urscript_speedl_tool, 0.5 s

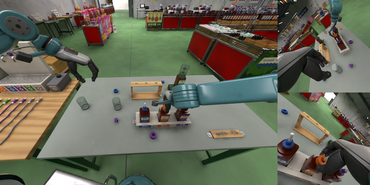R 145 399 294, 0 100 0, 19 0 98, 28, tips 15 25 124, 24 67 125, 6 68 125. L -227 248 338, 0 100 -1, -92 0 -39, 26, tips 15 -26 125, 23 -67 125, 6 -67 125. Base. Head 12 45. Camera 1341, 0 70 71, 100 0 0

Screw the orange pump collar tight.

speedl(in_tool([0.000, -0.001, 0.000, 0.00, -0.01, 0.62]), a=5) # right
rq_move(219) # right
set_thumb([0.000, 0.000, 0.000]) # right
set_index([0.000, 0.000, 0.000]) # right
set_middle([0.000, 0.000, 0.000]) # right
speedl(in_tool([0.000, 0.000, 0.000, 0.00, 0.00, 0.00]), a=5) # left
rq_move(187) # left
set_thumb([0.000, 0.000, 0.000]) # left
set_index([0.000, 0.000, 0.000]) # left
set_middle([0.000, 0.000, 0.000]) # left
set_base([0.000, 0.000, 0.000])
set_head([0.00, 0.00])
